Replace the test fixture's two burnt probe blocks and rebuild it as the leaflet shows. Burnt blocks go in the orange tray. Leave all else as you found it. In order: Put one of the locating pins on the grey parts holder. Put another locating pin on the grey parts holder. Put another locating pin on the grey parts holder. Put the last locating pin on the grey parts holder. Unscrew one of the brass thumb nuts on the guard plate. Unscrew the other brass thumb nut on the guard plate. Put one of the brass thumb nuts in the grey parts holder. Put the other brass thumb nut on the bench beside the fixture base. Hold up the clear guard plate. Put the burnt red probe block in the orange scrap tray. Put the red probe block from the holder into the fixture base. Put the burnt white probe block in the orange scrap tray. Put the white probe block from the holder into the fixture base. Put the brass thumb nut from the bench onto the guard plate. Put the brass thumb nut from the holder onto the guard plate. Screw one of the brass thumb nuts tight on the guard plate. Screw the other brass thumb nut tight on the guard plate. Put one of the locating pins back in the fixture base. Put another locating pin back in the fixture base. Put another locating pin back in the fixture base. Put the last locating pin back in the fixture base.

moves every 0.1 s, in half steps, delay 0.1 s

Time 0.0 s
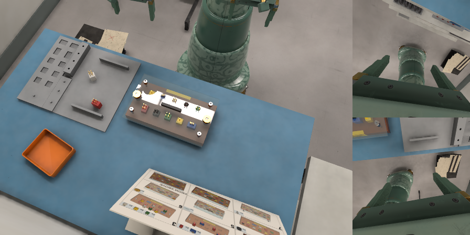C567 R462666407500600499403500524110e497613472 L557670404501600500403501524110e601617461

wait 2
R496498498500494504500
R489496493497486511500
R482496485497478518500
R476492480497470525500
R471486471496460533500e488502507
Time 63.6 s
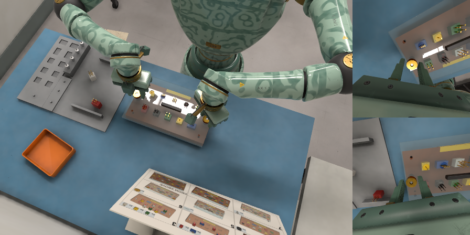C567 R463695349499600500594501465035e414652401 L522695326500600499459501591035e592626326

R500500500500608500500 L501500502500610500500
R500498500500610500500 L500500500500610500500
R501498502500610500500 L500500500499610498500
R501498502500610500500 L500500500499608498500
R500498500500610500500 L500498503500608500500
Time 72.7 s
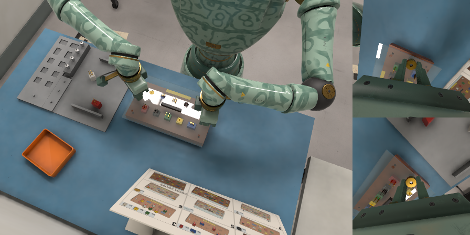C567 R463695349500600500442500582025e413627400 L522695326500600500482500402025e591658330

R500500500500492500500 L501498502500492500500
R500500500500452500500 L501498502500452500500
R500500500500412500500e497526502 L501500502500412500500
R500500500500394500500 L501500502500394500500
R500500500500390500500 L501500502500390500500e504470492
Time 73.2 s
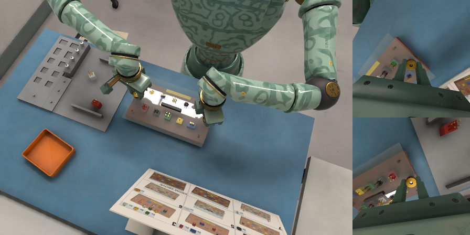C567 R463695349500600501413499549025e413630400 L522695326500600500527500404025e592654329

R500500500499390498500 L500500500500390500500
R500500500499390498500 L500500500500390500500
R501500502500390500500 L502500499502390499500
R501500502500390500500 L502500499502390499500
R501500502500390500500 L502500499500390500500e502474496
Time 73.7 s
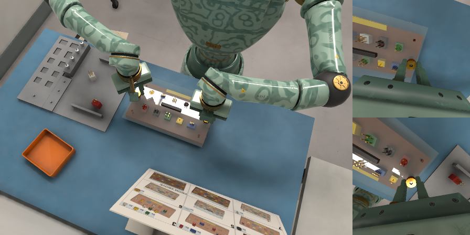C567 R463695349500600500420500440024e412638400 L522695326500600500599500486024e593643327

R501500502500390500500 L502500499500390500500
R501500502500390500500 L502500499500392500500
R501500502500390500500 L502500499500392500500
R501500502502390499500 L502500499500390500500
R500500500502390499500e506530501 L502500499500390500500
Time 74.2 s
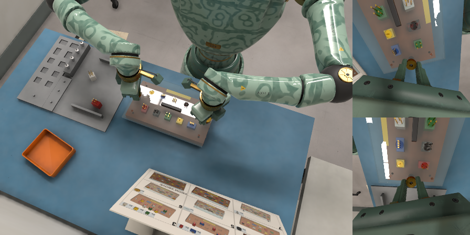C567 R463695349499600500502500400024e413642401 L521695326500600500570500571024e593637326

R500500500500390500500 L503500500500390500500
R500500500500390500500 L503502500500390500500
R500500500500390500500 L503502500500390500500
R500500500500392500500 L503502500500390500500
R498500501500392500500 L504502499500390500500
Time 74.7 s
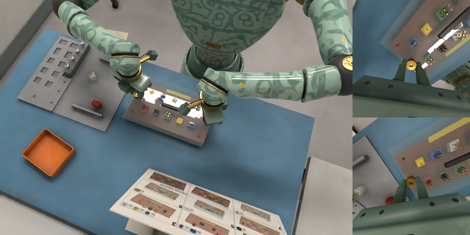C567 R463695349499600500592501461024e414651401 L521695326500600500463500593024e592626326

R500500500500390500500e508534504 L504502499502392499500
R500500500500390500500 L504502499502390499500
R500500500502390499500 L504502499499390498500
R500500500502390499500 L504502499499390498500
R500500500499398498500 L504502499500398500500
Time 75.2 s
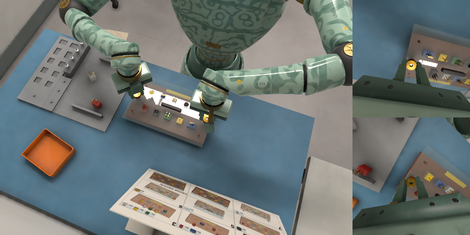C567 R463695349499600500586500552024e416657401 L521695326500600500403500525024e590619327

R500502500499436498500 L504502499500438500500
L504502499500478500500
hold
hold
R498502501500502500515 L504502499499502498514
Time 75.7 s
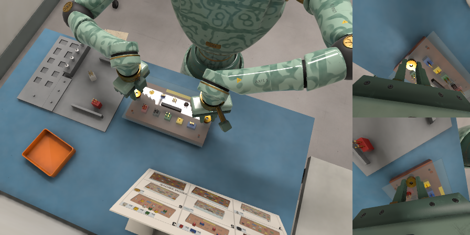C567 R463695349500600500560500580024e418660402 L521695326500600500401499486024e589614328

R498502501500502500511 L504502499499502498511
R501500502
R501498502500500500500
R501498502500508500500 L500498503500508500500
R501498502500546500500e499492498 L498500501502546499500
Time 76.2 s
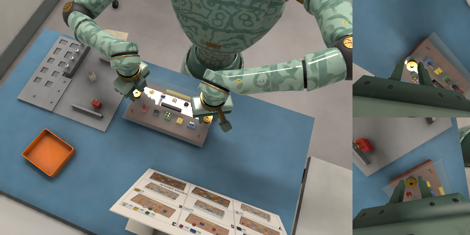C567 R463695349500600500562500579035e417660402 L522695326500600499401500488035e589614328

R500498500500588500500 L498500501502588499500
R500500500500606500500 L500498500500606500500
R501500502500610500500 L501498502500610500500
R501498502500610500500 L500500503500610500500
R500498500500610500500e493476497 L498500501500610500500
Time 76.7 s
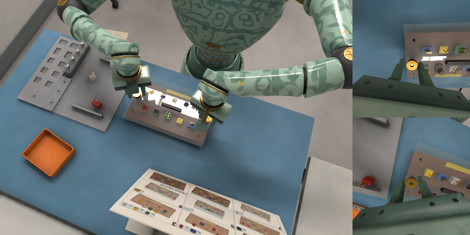C567 R463695349500600500600500506035e415655402 L522695326500600500426500567035e591621327

R500500500500608500500 L500500500500610500500
R501500502500610500500 L501500502500610500500
R501498502500610500500 L501500502500610500500
R501498502500610500500 L501498502500610500500
R500498500500608500500 L500498500500608500500
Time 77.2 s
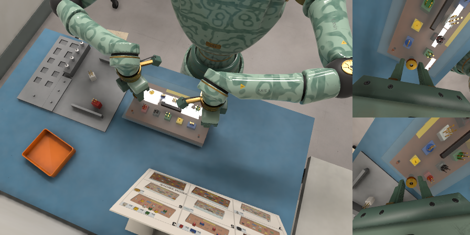C567 R463695349500600500555500416035e413648401 L522695326500600500521500598035e593630326

R500498500500608500500 L500500500499608498500
R501498502500610500500 L501500502499610498500e501538502
R501498502500610500500 L500500503500610500500
R500500500502610499500 L500500500500610500500
R498500501502610499500 L500500500498608501500
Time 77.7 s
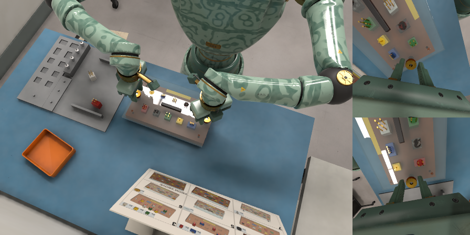C567 R463695349500600500456500410035e412640401 L522695326500600500595500531035e593640326

R500498503501610502500 L500500503498610501500
R501498502501608502500e500484497 L500498503500610500500
R503498500500610500500 L500498500500610500500
R500500500500610500500 L500500500500608500500
R500498500500610500500 L501500502500610500500e494536509
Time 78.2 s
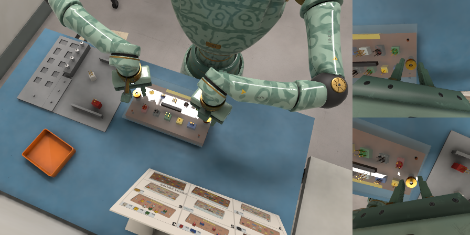C567 R463695349500600500400500494035e412635400 L522695326500600500574500433035e593648327

R501498502500608500500 L500500503500610500500
R501498502500608500500 L500500503500610500500
R501500502500610500500 L500498500500610500500
R501498502500610500500 L500498500498608501500e491536511
R501498502500602500500 L501500502498600501500
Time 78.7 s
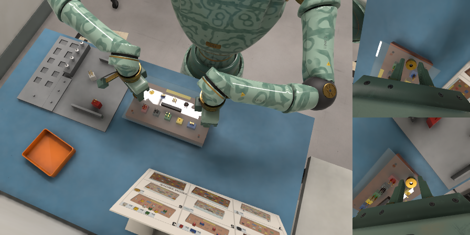C567 R463695349500600500445499583035e413628400 L522695326500600500479500402035e591656330

R500498500500564500500 L501500502500564500500
hold
hold
hold
R501500502500500500465 L498500501500500500465
hold
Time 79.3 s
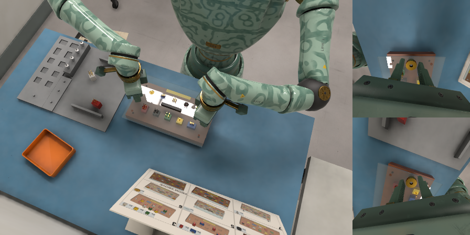C567 R463695349500600500480500598035e413625399 L522695326500600500444500417035e590661331

L501498502
hold
R500498500500474500500 L501498502500474500500
R500498500500430500500 L501498502500430500500
R500498500500400500500 L501498502500400500500
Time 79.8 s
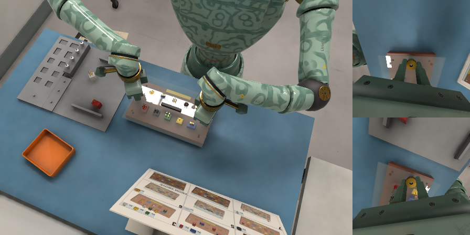C567 R463695349500600501473499596024e413626399 L522695326500600500450500413024e590661331

R500498500500392500500 L501498502499390498500e507470490
R500498500499390498500 L501500502500388500500
R500500500499390498500 L501500502500390500500
R500500500499390498500 L501500502502392499500
R500500500499390498500 L503500500502390499500
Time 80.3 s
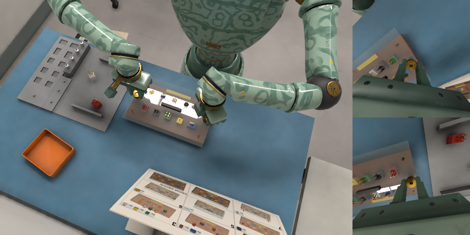C567 R463695349500600501404499529024e413632400 L522695326500600499546500411024e593652328

R500500500499392498500 L503500500500390500500
R500500500500390500500 L503500500500390500500
R500500500500390500500 L503500500500390500500
R500500500500390500500 L503500500500390500500e500474497
R501500502500390500500e501532504 L503500500502390499500
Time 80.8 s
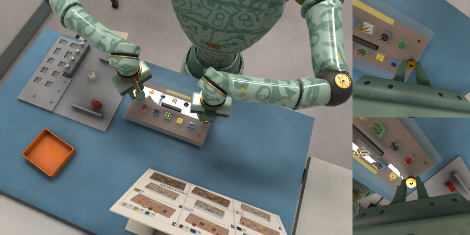C567 R463695349500600500427500432024e412638400 L522695326500600499600500496024e594642327

R501500502500390500500 L503500500500390500500
R501500502502390499500 L503500500500390500500
R501500502502392499500 L503500500500390500500
R501500502500390500500 L503500500500390500500
R501500502500390500500 L503502500500392500500
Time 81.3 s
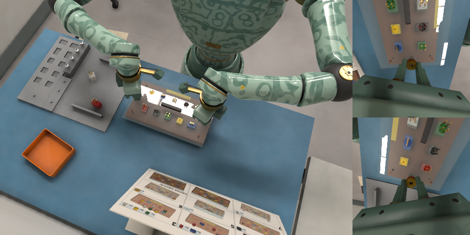C567 R463695349499600500522500403024e413645401 L522695326500600499553501585024e593634326

R501500502502390499500 L503502500500390500500
R501500502502390499500 L503502500500390500500
R501500502500390500500 L503502500500390500500
R501500502500390500500e507534503 L503502500500390500500
R500500503502390499500 L503502500500390500500
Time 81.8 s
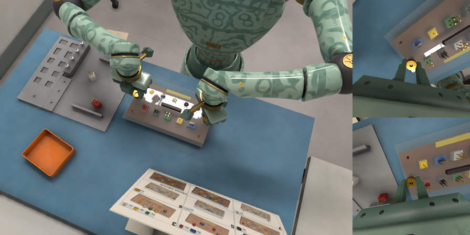C567 R463695349499600500596501471024e414651401 L521695326500600499454500589024e592625326

R500500503502390499500 L504502499500390500500
R500500503500390500500 L504502499500390500500
R500500503500390500500 L504502499500390500500
R500500503502416499500e511528502 L503502498500416500500
R500500503502460499500 L503502498500460500500
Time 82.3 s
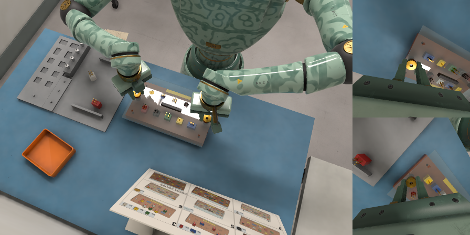C567 R463695349499600500573500568024e417659401 L521695326500600500400500504024e589616328

hold
hold
R498500501500500500515 L504502499499500498515
R500500503500500500511 L504502499499500498511
hold
